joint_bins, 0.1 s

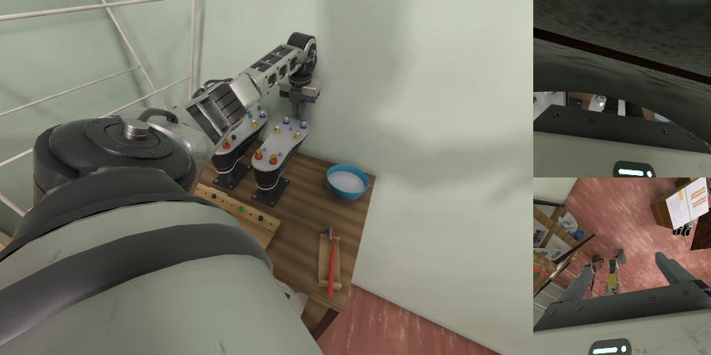R joints -27 136 23 117 -57 64 -141, 379 -270 263, 0 0 -100, 0 -100 0, 110. L joints 60 54 -31 51 -129 92 -164, 524 571 175, 18 11 -98, 53 -85 0, 12. Torso joints 469. Base. Head 58 44. Camera 84 70 526, 38 61 -70, 85 -53 0

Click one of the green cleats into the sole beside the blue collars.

128 128 128 128 128 128 128 255 128 128 128 128 128 128 128 0 128 128 128 128 128 128
